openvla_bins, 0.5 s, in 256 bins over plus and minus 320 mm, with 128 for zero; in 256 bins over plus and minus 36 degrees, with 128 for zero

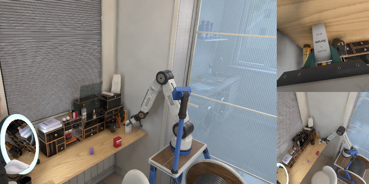R -94 316 1957, -63 53 57, -53 25 -81, 43. Camera 1030, 5 -95 -32

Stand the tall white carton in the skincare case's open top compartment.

122 108 117 125 125 127 89
